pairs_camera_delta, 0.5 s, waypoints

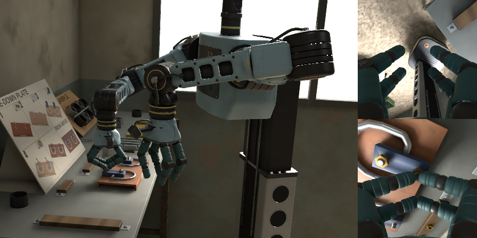R -229 158 1448, -4 97 24, -96 3 -29, 3, tips 19 -9 110, 19 10 110, -19 6 108, -19 -6 108. L -42 125 1047, -4 97 23, -70 -19 69, 33, tips 19 25 131, 19 -25 131, -19 -25 131, -19 25 131. Base. Camera 546, 4 -97 -24

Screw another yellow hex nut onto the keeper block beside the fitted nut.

R: position x=+20 y=+3 z=-6 rotation rx=-3.1 ry=+68.2 rz=+16.7 grip=-3 thumb thumb_x=+0 thumb_y=+4 thumb_z=-3 index index_x=+0 index_y=-7 index_z=-5 middle middle_x=+0 middle_y=-4 middle_z=-3 ring ring_x=+0 ring_y=+4 ring_z=-3 | L: position x=+0 y=+0 z=+1 rotation rx=+0.0 ry=+0.0 rz=-0.3 grip=-1 thumb thumb_x=+0 thumb_y=-1 thumb_z=+0 index index_x=+0 index_y=+0 index_z=+0 middle middle_x=+0 middle_y=-1 middle_z=+0 ring ring_x=+0 ring_y=+0 ring_z=+0 | base forward=+0 left=+0 turn_left=+0.0
